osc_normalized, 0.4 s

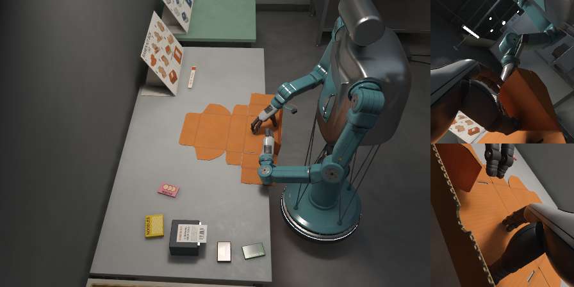R 382 -40 17, 2 0 -100, 90 44 2, 96, tips 15 -13 123, 21 106 124, 4 101 126. L 370 77 63, 0 -83 -56, 0 56 -83, 64, tips 15 -7 124, 21 -86 125, 4 -86 125. Base. Camera 519 1333 1485, 5 -65 -76, -100 -6 -2

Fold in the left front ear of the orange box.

[0.000, 0.000, 0.000, 0.000, 0.000, 0.000, -1.00, 0.000, 0.000, 0.000, 0.000, 0.000, 0.000, 0.000, 0.023, -0.003, -0.155, -0.152, -0.041, 0.000, 0.000, 0.000, -0.31, 0.000, 0.000, 0.000, 0.000, 0.000, 0.000, 0.000, 0.000, 0.000, 0.000, 0.000, 0.000]
